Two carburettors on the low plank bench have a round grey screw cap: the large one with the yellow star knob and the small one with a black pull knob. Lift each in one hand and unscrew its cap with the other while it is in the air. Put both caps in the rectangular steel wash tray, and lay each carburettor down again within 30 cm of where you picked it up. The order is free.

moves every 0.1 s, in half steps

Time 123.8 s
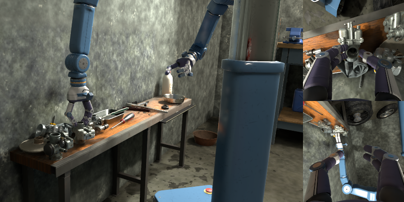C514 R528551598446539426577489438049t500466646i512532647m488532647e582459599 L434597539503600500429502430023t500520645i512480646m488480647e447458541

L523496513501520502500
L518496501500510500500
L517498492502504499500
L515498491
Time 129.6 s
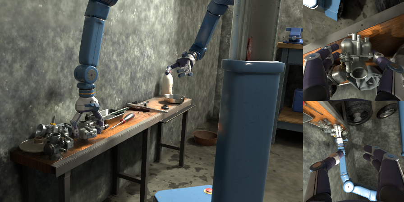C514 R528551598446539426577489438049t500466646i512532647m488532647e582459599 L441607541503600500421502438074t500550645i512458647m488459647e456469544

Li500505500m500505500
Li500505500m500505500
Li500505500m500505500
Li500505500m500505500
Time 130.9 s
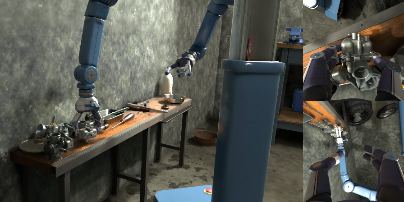C514 R528551598446539426577489438049t500466646i512532647m488532647e582459599 L441607541503600500421502438053t500542645i512471646m488474646e456469544

L513462490t500471493i500526492m500523493
L511440489m500522493
L511424489500500497500
L514406489501500494500m500521494
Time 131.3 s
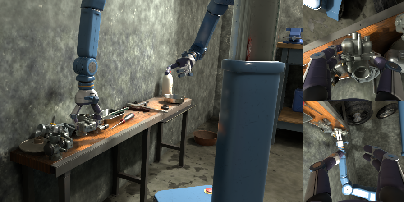C514 R528551598446539426577489438049t500466646i512532647m488532647e582459599 L440598541504600500422503438052t500542645i512471646m488475646e450459544

L517404489505502494500
L528410493512506493500
L544428501518512491500
L566442520525524490500
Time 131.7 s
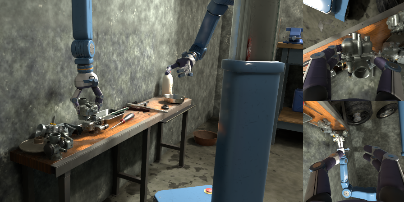C514 R528551598446539426577489438049t500466646i512532647m488532647e582459599 L443582542510599507419512442052t500542645i512471646m488475646e440442537

L588452535529538488500
L602458547527548489500
L609464552523554490500
L607474546514558492500
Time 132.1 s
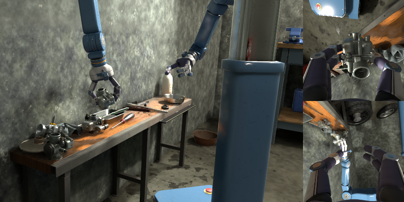C514 R528551598446539426577489438049t500466646i512532647m488532647e582459599 L459575551520596519409525468052t500542645i512472646m488475646e442437541

L606478545509560493500
L606480542509562495500
L608478538512562496500
L608472535518560494500
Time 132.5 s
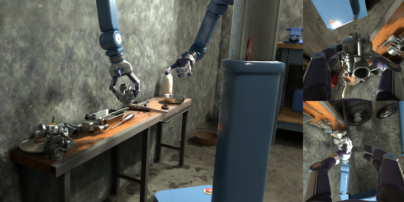C514 R528551598446539426577489438049t500466646i512532647m488532647e582459599 L479571562531594514405530511052t500543645i512472646m488475646e456435557

L605468535521558491500
L601468533524556492500
L597470531525554490500
L585476525523546490500
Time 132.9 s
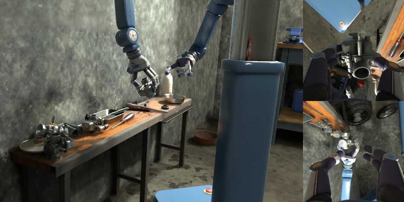C514 R528551598446539426577489438049t500466646i512532647m488532647e582459599 L502565571543589512423529557052t500543645i512472646m488476646e473432569

L569484517517538492500
L547490509511524494500
L524494502506512498500
hold
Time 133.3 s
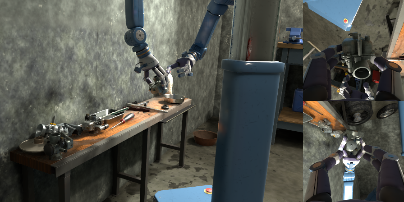C514 R528551598446539426577489438049t500466646i512532647m488532647e582459599 L512563574548587510437526573052t500543645i512472646m488476646e482431573

L504496495
L505496494
L505496494
R503494488 L505496494502500499500
R492498481 L504496495503502500500
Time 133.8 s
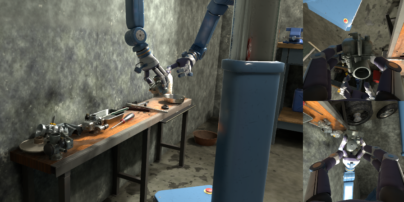C514 R528551598446539426577489438049t500466646i512532647m488532647e582459599 L512563574548587511437526573052t500543645i512472646m488476646e482431573

R481504469 L501496494503504500500
R475508464 L499496496503506500500
R473508462500502500500 L500498497504506499500
R477508464
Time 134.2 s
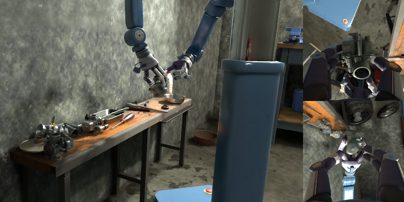C514 R523554593446539426577488437049t500466646i512532647m488532647e580462596 L512563575549587510440525576052t500543645i512472646m488476646e481431572

R481506466
R488502471 L504494492501500502500
R492500473
R495496481
